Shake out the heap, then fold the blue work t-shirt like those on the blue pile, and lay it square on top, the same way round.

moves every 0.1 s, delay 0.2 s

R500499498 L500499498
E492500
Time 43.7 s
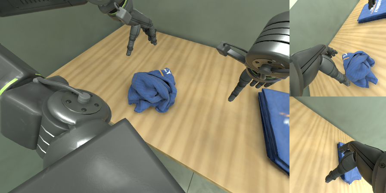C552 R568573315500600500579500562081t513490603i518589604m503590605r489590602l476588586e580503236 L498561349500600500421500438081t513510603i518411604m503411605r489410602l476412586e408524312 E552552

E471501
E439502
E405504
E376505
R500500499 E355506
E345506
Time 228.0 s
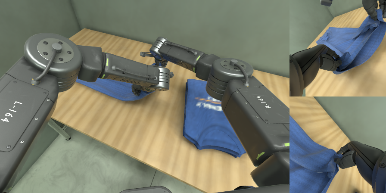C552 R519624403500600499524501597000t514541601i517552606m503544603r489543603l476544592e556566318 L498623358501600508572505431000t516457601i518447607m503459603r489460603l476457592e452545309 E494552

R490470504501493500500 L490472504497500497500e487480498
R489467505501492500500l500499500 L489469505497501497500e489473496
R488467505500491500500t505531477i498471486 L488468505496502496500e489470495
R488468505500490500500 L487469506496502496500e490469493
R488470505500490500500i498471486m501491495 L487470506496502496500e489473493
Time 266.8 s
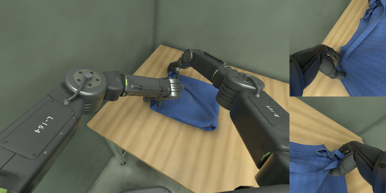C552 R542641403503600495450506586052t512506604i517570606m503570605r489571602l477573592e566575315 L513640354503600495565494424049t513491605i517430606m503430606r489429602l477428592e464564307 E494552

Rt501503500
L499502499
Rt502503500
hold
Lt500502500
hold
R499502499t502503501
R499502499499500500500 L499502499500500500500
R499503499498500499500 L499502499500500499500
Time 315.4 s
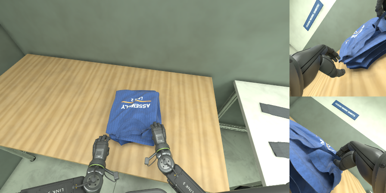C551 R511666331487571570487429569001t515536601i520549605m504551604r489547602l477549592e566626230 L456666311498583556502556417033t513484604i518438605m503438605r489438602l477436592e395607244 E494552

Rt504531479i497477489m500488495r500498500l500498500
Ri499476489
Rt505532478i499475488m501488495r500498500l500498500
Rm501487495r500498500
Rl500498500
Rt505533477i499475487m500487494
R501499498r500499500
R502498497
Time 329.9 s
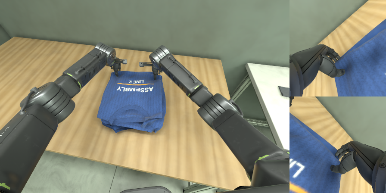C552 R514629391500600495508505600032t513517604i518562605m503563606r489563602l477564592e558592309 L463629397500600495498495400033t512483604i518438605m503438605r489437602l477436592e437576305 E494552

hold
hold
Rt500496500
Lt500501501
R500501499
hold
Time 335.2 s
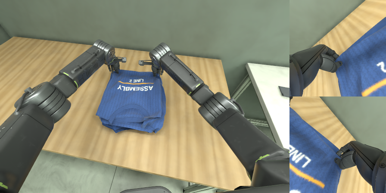C552 R514627388499599489505511599000t513541600i517553606m502550606r490544603l477545592e558591309 L463627393500599490499490401000t517460601i518447606m503451605r489457602l477455592e434575304 E494552

R496498510500497500500e491486508 L496499501502498500500
R496499510500497500500e491486507 L496499502
R497499510501497500500 L496499501501498500500
R497500509 L496500501500498500500
R498500509501498500500 L497500501500497500500
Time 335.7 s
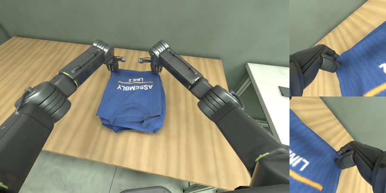C552 R512627392500599489501511599000t514541600i517553606m503550606r490544603l477545592e556586312 L461627395501600491503491400000t517460601i518447606m503451605r489457602l477455592e434575304 E494552

R497501508500498500500 L497501501
R497500506 L498501501
R497500505 L497501500500499501500
hold
hold
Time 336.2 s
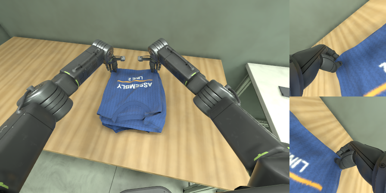C552 R511627396500599489498511599000t514541600i517553606m503550606r490544603l477545592e552582313 L460627396501600491505491401000t517460601i518447606m503451605r489457602l477455592e436574305 E494552

hold
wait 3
L500499497
hold
hold
L499499498
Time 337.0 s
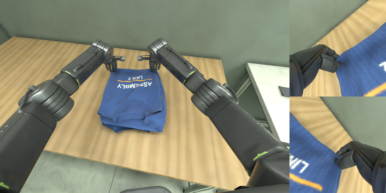C552 R511627397500599489498511599000t514541600i517553606m503550606r490544603l477545592e551581314 L459627396500600491506491401000t517460601i518447606m503451605r489457602l477455592e436574305 E494552

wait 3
R500498499501499500500 L500499499501499500500
R500498501
R500498503502498500500 L499499500502499500500
R499498505502498500500 L499498501
R499498507503497500500 L498498502503499500500
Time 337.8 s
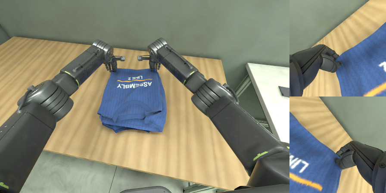C552 R511627398500599489497511599000t514541600i517553606m503550606r490544603l477545592e551581314 L459627396500600491507491401000t517460601i518447606m503451605r489457602l477455592e436574305 E494552

R499498508503497500500 L499498503t503470479
R499498508503497500500 L499499503503499500500
R499498508504497501500 L499499503503499500500
R499499508504498501500 L500499503504499500500m501514493
R499499509504498501500 L500499502r500501500
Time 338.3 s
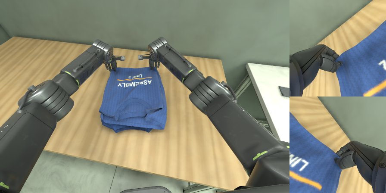C552 R510627401501600493493507600000t514541600i517553606m503550606r490544603l477545592e549580314 L459627398500600494508494400000t517460601i518447606m503450605r489457602l477455592e437574305 E494552

R499499509504498500500 L500500502503499500500
R499499508504498500500 L500500502503499500500i498529486
R500500507504498500500 L499500502503499500500
R500500506504499500500 L499500502503499500500
R500500505503499500500 L500500501t503470478l500501500
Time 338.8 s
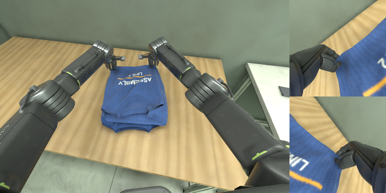C552 R510627406500600498490502599000t514541600i517553606m503550606r490544603l477545592e544577315 L459627400501600499509499400000t517460601i518446606m503451606r489457602l477455592e437575305 E494552

R499500503503499500500 L500500500
hold
R500499499 L500499499501500500500
R501499498
hold
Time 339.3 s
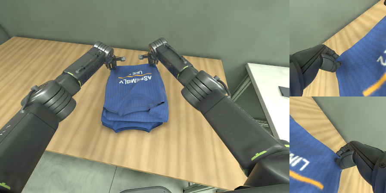C552 R509627409500600502488498599000t514541600i517553606m503550606r490544603l477545592e542575315 L459627401501600501510501400000t516460601i518446606m503451606r489457602l477456592e438575305 E494552

hold
hold
hold
R501499497
R501499496
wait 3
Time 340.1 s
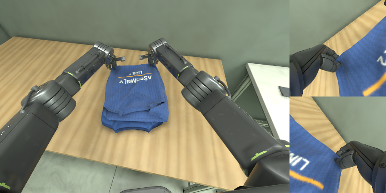C552 R509627409500600502488498599000t514541600i517553606m503550606r490544603l477545592e542576315 L458627401501600502510502400000t516460601i518446606m503451606r489457602l477456592e438575305 E494552

hold
R501499498t504525484i499474489m501487494 L500500497t502473482i499527488m501513494l500499500
Rt501511495i499483494m501493497r500503500l500503500 L500501497t499486493i499518493m501507496r500496500l500496500
R501499499t499492503i500496498m500501499r500507500l500507500 L500501498t497507502i500505498m500499499r500492500l500493500
R501499500t499487504i501498499 L500500500t496511503i501503499l500495500
R501499500t499480504i501504499m499506499r500508499l500508500 L500499501t496518503i501497499m500494500r501491500l499491500
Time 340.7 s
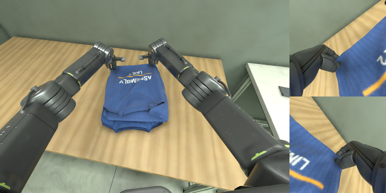C552 R509627408500600502488498599000t514541601i517553606m504550606r490545602l477547592e543576315 L458627401501600502510502400000t516461601i517446606m504450606r489455602l477454592e438575305 E494552

R500499500t499486503i500502500m500502500r500504500l500503500 L500499501t497512502i501499499m500497500r500497500l500495500
R500498499t499490500i500506500m500506500r500507500l500507500 Lt498515501i500494500m500494500r500493500l500493500
R500497499t500498500i500502500m500502500r500503500l500503500 L500498499t499509500i500498500m500498500r500497500l501497500
R501497498500500500500t500494499i500507500m500507500r500508500l500508500 L500497498t499513499i500493500m500493500r500492500l501492500
R501496497t500493500i500506500m500507500r500507500l500507500 L500496498t500512499i500494500m500493500r500493500l500492500
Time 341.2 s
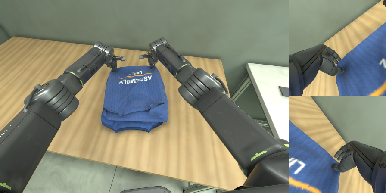C552 R509627410500600502488498599022t513521604i518556605m503556605r490556602l476558592e539573315 L458628402501600502510502400024t512481605i518444605m504444605r489444602l476443592e440574306 E494552

Rt500495500 Lt500510499
hold
Ri500501500 Lt501502500
Lt501499500
Lt501497501
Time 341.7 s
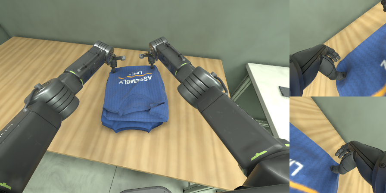C552 R510627410500600502488498599034t513516604i518562605m503563605r490563602l476564592e539572316 L458627403501600502510502400042t512492604i518438605m503437605r489437602l476435592e440573306 E494552

Lt500495501
Lt500494501
Lt500495500
L500499496t500496500
Lt500497500
Lt500497500
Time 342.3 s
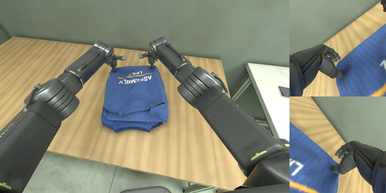C552 R510627410500600502488498599034t513516604i518562605m503563605r490563602l476564592e539572316 L458627403501600502510502400036t512486604i518438605m503437605r489437602l476435592e440574306 E494552

hold
hold
R501498497 L500497498
R500494497e496492500 L500494498e505493501
R500487496e496486500 L500487497e505487501
R501480496e498479500 L501480497t500501500e504479501
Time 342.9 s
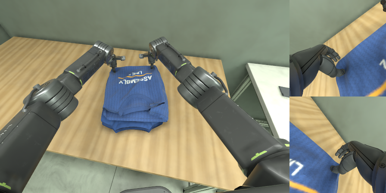C552 R509627410500600502488498599034t513516604i518562605m503563605r490563602l476564592e538572316 L458627402501600502510502400033t512483604i518438605m503437605r489437602l476435592e440573306 E494552

R502473495e500475500 L501473496e503474501
R502467496e502473501 L500467497e502470501
R501465496e503473500 L500466497e502470501
R500468496e500472500 L500468497e503471501
R501469496e499472500 L500469497e503471501
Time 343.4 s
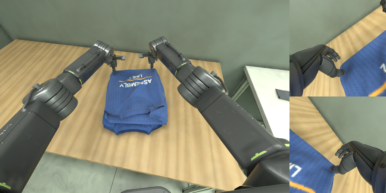C552 R510626410500600502488498599034t513516604i518562605m503563605r490563602l476564592e540571316 L458626402501600502510502400034t512484604i518438605m503437605r489437602l476435592e439572306 E494552

R501470496e498470500 L500470497e504471501
R501470496e497469500 L500470497e505470501
R501470496e497469500 L500470497e505470501
R501470496e496469500 L500470497e505470501
R501470496e496469500 L500470497e505469501
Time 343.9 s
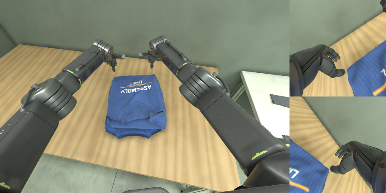C552 R509625410500600502488498599034t513516604i518562605m503563605r490563602l476564592e540572316 L459625402501600502510502400034t512484604i518438605m503437605r489437602l476435592e439573305 E494552

R501469496e497468500 L500469497e505469501
R501469496e496468500 L500470497e505469501
R501469496e496468500 L500469497e505469501
R501472496e494467500 L500472497e507469501
R500477496e491468500 L500477497e508472501
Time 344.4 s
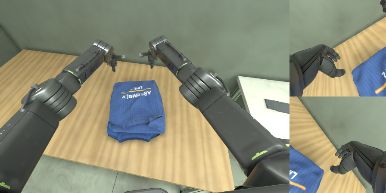C552 R510625410500600502488498599034t513516604i518562605m503563605r490563602l476564592e540573316 L459625402501600502510502400034t512484604i518438605m503437605r489437602l476435592e439573305 E494552

R500484496e492476500 L500484497e508480501
Re494486500
hold
hold
hold
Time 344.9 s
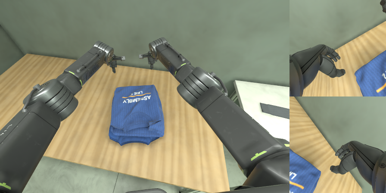C552 R509627410500600502488498599034t513516604i518562605m503563605r490563602l476564592e538572316 L458627402501600502510502400034t512484604i518438605m503437605r489437602l476435592e440574305 E494552

hold
hold
R502497492501500500500 L500498492501500501500
R503498484502500500500t500501500 L501499485502500501500t500499500
R504499473504499501500m500499500 L501500475504500501500m500501500
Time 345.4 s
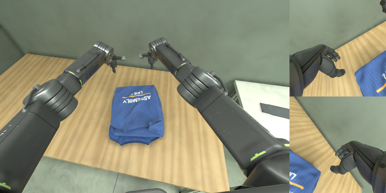C552 R509627410500600502488498599034t513516604i518562605m503563605r490563602l476564592e538572315 L458627402501600502510502400034t512484604i518438605m503437605r489437602l476435592e439574305 E494552

R504501464506499501500m500501500r500499500 L502500466506501500500m499500500r500501500l500501500
R505501458507499501500i500499500m500499500 L502501459507501500500m500501500e452519478
R505502454507499501500i499500500m500501500l500499500 L502502454508501500500t500499500
R505504453507499502500t500505499i500498500m500499500 L502504453508501500500i500501500
R505505453507499502500t500501500i500499500m500498500 L502505453508501500500i500499500r500501500
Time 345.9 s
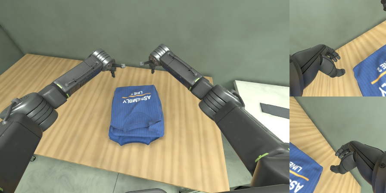C552 R511627397499599511487489599033t513517604i518562605m503563605r490562602l476564592e562588310 L459627390499599511509511401033t512483604i518438605m503438605r489438602l476436592e420582297 E494552

R505506455507499502500t500504500i500498500m500499500 L502506454507502501500i500501500m500501500
R505506456508499501500t500499500i500499500m500499500r500499500 L503506455507502501500i500499500m500499500l501501500
R505507456508499501500t500499500m500499500 L502507456507501501500t500495499i500502500m500501500
R505508456508499501500l501499500e527516474 L502507456508501500500t500499500l500501500e479512475
R505509456509498502500 L502509456509501501500t500497500e481512474
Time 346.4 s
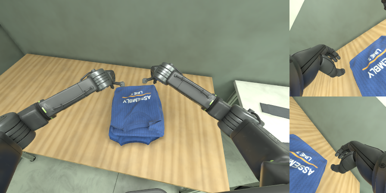C552 R513629380497597522487477597029t513519604i518560605m503561605r490561602l476564592e576599299 L460629372498597522507522403031t513481604i518438605m503438605r489439602l477437592e407589286 E494552

R506510456510498502500l500499500 L503510456510502501500t500501500i500499500r500501500e482513473
R506512456511498502500 L503513456511501501500t500501500i499500500e485516471
R506515456511499502500r500499500 L503515456512501500500m500501500e487517469
R506518456512499502500t500505500i500497500m500499500 L503518456513501500500i500501500e490518468
R506520457512499502500t500499500i501500500m500501500 L503521457513502500500
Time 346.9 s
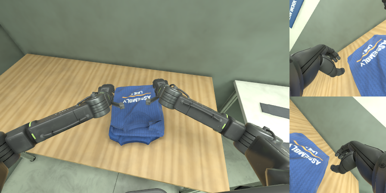C552 R515633364494594535485465592029t513518604i518560605m503561605r490561602l477562592e585604289 L461633356497594535505535406029t513481604i517439605m503439605r489439602l477437592e401593277 E494552

R506522458513498502500t500499500i500501500m500499500 L503524458513502501500
R506524460512499502500t500498500i500501500l500499500 L503525460512502501500i500499500l500501500
R505526462513498502500 L503527463512501501500i500501500
R505527466513499502500m500501500r500499500e506511465 L502528466512501501500i500499500r500501500e502516474
R505530469513499502500t500505500i500497500m500499500 L502531469513501500500t500495500i500502500m500501500e505515477
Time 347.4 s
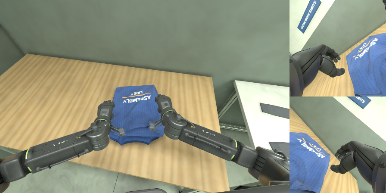C552 R517641348491586550485449585029t513519604i518560605m503560605r490560602l477562592e592610273 L462642340498586551503551414029t512481604i518440605m503440605r489440602l477438592e397601264 E494552

R504532473512499502500t500501500i500499500 L502533472513501500500t500499500i500501500l500501500e507515480
R503533476511498502500t500505499i500497499 L502534476512501500500t500495499i500503500m500501500
R502532479510498502500t500499500i500501500 L502533480510501501500t500502500i500501500
R502527484508499502500 L501528485508501501500
R501521488506499501500 L501522489506501500500i500499500
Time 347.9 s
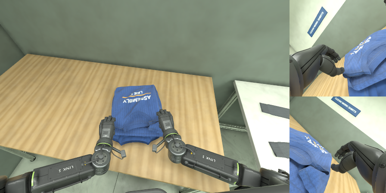C552 R519655336487574565485433573023t513522604i518557605m503559605r490559602l477562592e593615258 L462656329498574567502567426023t513478604i518442605m503441605r489441602l476439592e400609253 E494552

R501513493 L500514493
hold
hold
hold
hold
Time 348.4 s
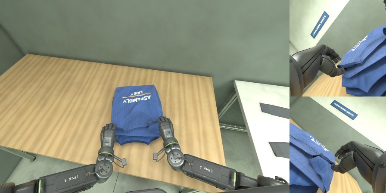C552 R519660334486571569485429569026t513521604i518559605m503559605r490559602l477562592e591617256 L463662326499571571501571429027t512480604i518441605m503441605r489441602l476439592e402612251 E494552

hold
L500499500
R500499500 L500499501
R500500501
hold
L500500500
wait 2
